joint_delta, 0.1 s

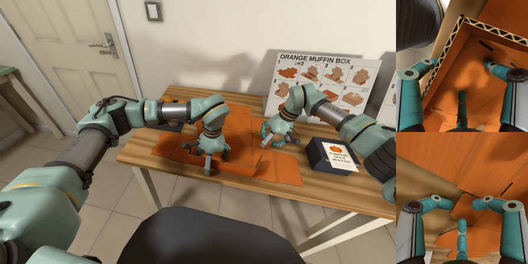R joints 80 24 -82 60 -122 99 96, 627 -152 8, 1 19 -98, 3 98 19, 40, tips 0 -28 133, 24 14 133, -24 14 133. L joints 79 23 -84 102 -139 113 102, 474 64 16, 3 -1 -100, 49 87 0, 89, tips 0 53 146, 45 -26 146, -46 -26 147. Torso joints 283. Base. Head 14 44. Camera 102 20 522, 70 17 -69, 24 -97 0

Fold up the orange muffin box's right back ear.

R495491500492498494504501t500499500i500500500m500500500 L489495492481503495490507t500500501i499502500m490496501 B500500500
